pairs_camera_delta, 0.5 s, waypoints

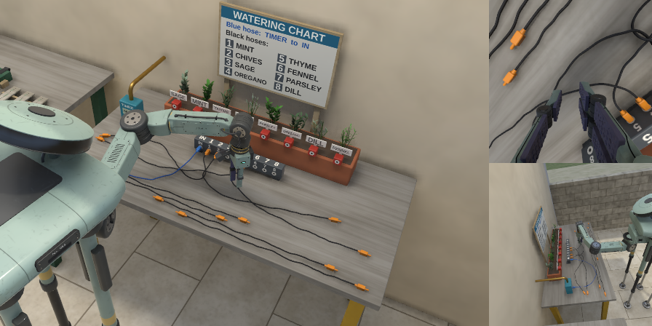R -24 59 1763, -6 73 68, -30 -66 69, 26. Base. Camera 1320, 6 -74 -67

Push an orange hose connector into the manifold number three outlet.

position x=+14 y=+73 z=-73 rotation rx=-2.0 ry=+24.5 rz=+23.0 | base forward=+0 left=+0 turn_left=+0.0
